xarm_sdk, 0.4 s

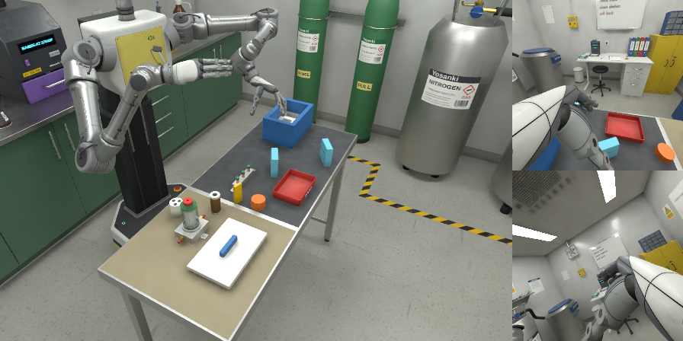R 566 -14 500, 24 94 -25, 90 -12 41, 104, tips 9 -10 133, 25 112 135, 7 113 135, -11 113 131. L 613 196 267, 34 -42 -84, -78 -62 0, 104, tips 9 10 133, 25 -112 135, 6 -113 135, -11 -113 131. Base. Camera 1392 -816 937, -51 62 -60, 77 64 0
right.set_servo_cartesian([565.7, -14.0, 499.7, 121.4, -61.1, 137.7])
right.set_gripper_position(850)
right.move_thumb(8.8, -9.9, 133.1)
right.move_index(24.9, 112.2, 134.9)
right.move_middle(6.5, 112.7, 135.3)
right.move_ring(-11.4, 113.1, 131.3)
left.set_servo_cartesian([612.7, 195.9, 267.5, -179.9, -32.5, -51.4])
left.set_gripper_position(850)
left.move_thumb(8.8, 9.9, 133.1)
left.move_index(24.9, -112.5, 134.8)
left.move_middle(6.5, -112.6, 135.3)
left.move_ring(-11.4, -113.3, 131.3)
base.move(0.0, 0.0, 0.0)

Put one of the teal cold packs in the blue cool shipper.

right.set_servo_cartesian([565.8, -14.0, 499.7, 121.4, -61.0, 137.8])
left.set_servo_cartesian([611.2, 198.4, 254.3, -180.1, -30.0, -52.0])
left.move_middle(6.5, -112.5, 135.3)
